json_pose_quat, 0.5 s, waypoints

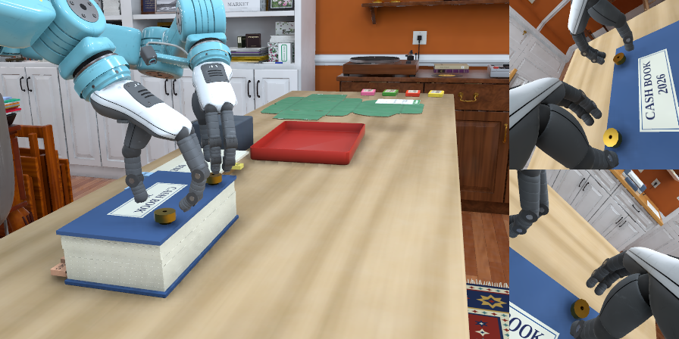R 571 -77 107, -1 0 -100, 100 -5 -1, 48, tips 15 15 124, 24 78 125, 6 79 125. L 571 83 111, 0 0 -100, -61 79 0, 48, tips 15 -15 125, 23 -78 126, 7 -78 125. Base. Camera 865 -625 309, -30 91 -27, 95 31 -2
{"right": {"position": [0.571, -0.077, 0.107], "rotation": [0.003, -0.724, -0.690, 0.001], "gripper": 0.048, "thumb": [0.015, 0.015, 0.124], "index": [0.024, 0.078, 0.125], "middle": [0.006, 0.079, 0.125]}, "left": {"position": [0.571, 0.083, 0.111], "rotation": [0.001, 0.325, -0.946, 0.002], "gripper": 0.048, "thumb": [0.015, -0.015, 0.125], "index": [0.023, -0.078, 0.126], "middle": [0.007, -0.078, 0.125]}, "base": [0.000, 0.000, 0.000]}

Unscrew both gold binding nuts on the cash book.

{"right": {"position": [0.572, -0.077, 0.115], "rotation": [0.001, -0.879, -0.477, 0.002], "gripper": 0.049, "middle": [0.007, 0.078, 0.125]}, "left": {"position": [0.571, 0.084, 0.118], "rotation": [0.002, 0.063, -0.998, 0.000], "index": [0.023, -0.079, 0.125]}}
